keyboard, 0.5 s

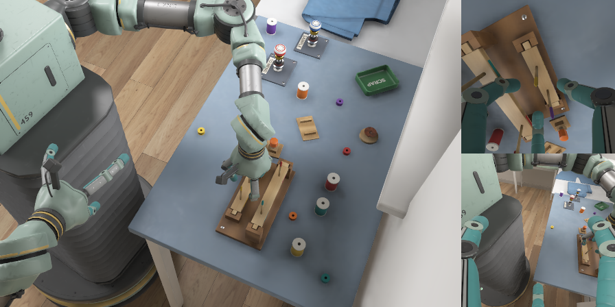R -268 838 477, 20 45 87, 83 39 -39, 142, tips 0 -82 147, 71 41 147, -71 41 147. L 49 1095 599, 0 100 1, -95 0 32, 58, tips 0 38 147, 32 -18 146, -32 -18 147. Camera 1184, 0 85 53, 100 0 0

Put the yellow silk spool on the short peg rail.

L> d11 r56 s14 k5 q20 l1 z2 index 1 0 0
